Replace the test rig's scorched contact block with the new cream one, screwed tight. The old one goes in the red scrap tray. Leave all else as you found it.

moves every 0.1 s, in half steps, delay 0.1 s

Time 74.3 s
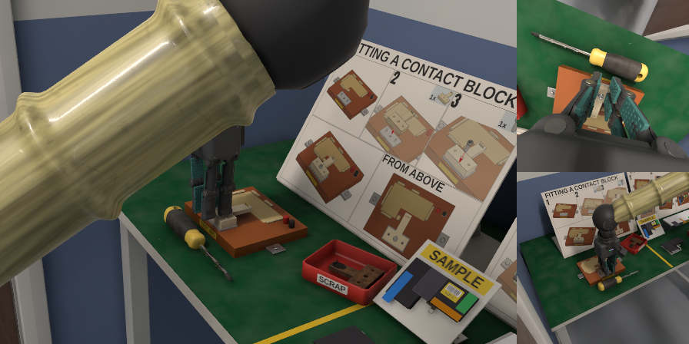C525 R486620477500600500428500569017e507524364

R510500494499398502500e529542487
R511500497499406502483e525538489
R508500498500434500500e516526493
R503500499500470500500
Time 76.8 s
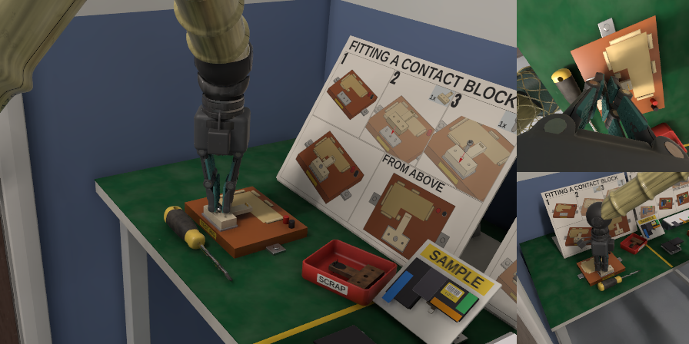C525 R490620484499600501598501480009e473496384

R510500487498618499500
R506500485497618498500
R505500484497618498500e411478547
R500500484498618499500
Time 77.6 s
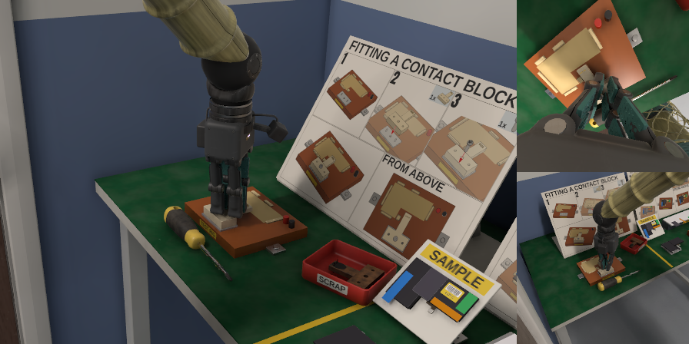C525 R492621478500600501460501408009e437487402

R492500493498572499510
R495500497500534500507
hold
hold
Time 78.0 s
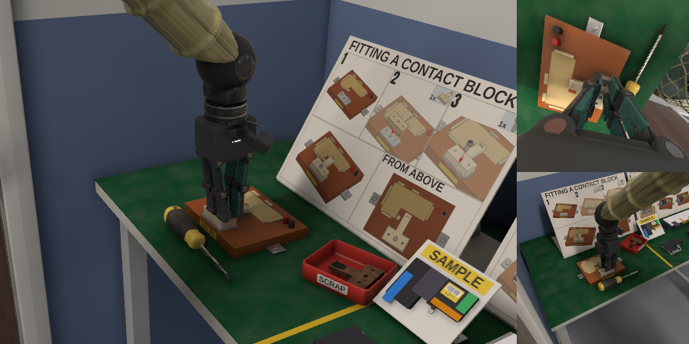C525 R491621477500600501419501442019e424488409

hold
hold
hold
hold
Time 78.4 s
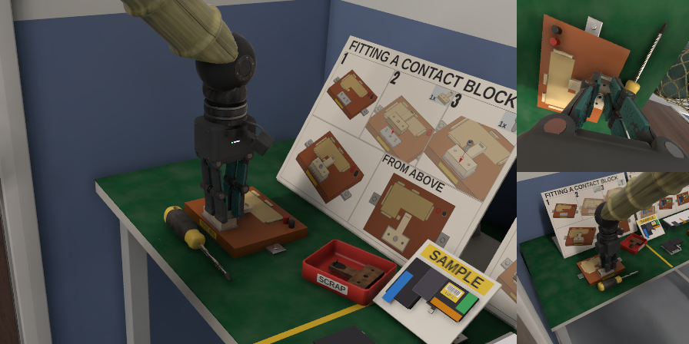C525 R491621477500600501419501441017e424488410

hold
hold
R502500504498462499500e535496481
R508498507498424499500
R511498509499400502500
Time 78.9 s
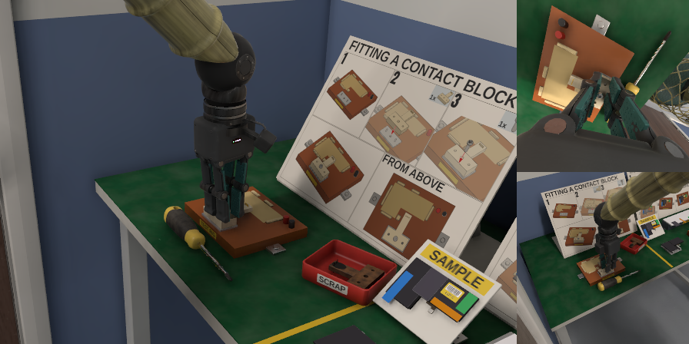C525 R492621478501600500438500421017e431487406

R506498513499388502500
R502500515500382500500
R499500513500382500500
R496500514500382500500e589516453
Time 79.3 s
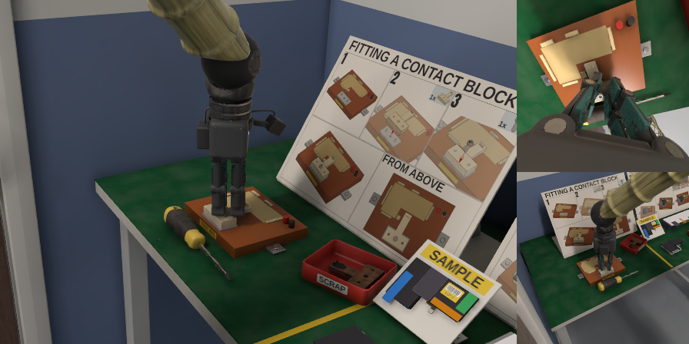C525 R492621480500600500509500400017e445488398

R494500515500382500500e589522455
R491500511500382500500e584526457
R488500509500382500500e579530461
R485500505500380500500e578534463
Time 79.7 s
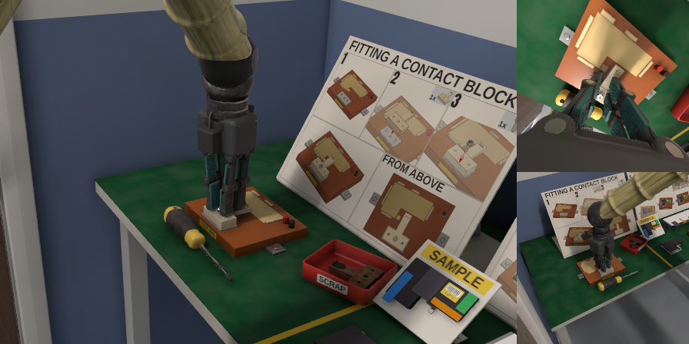C525 R491620483500600500583500444017e463492389

R485500502499380502500e577536464
R484500500499382502500e573540464
R485500498500382500500e570542465
R485500494500382500500e567544465
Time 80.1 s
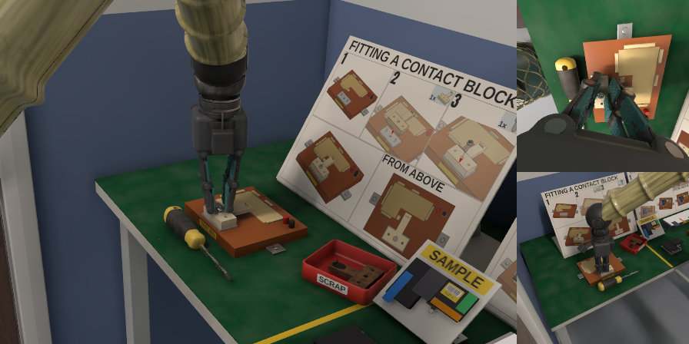C525 R488620483500600500595500530017e479500381

R487500490500382500500e564546466
R490500489499382502500e562550467
R494500487499382502500e558550469
R497500486500384500500e553550469
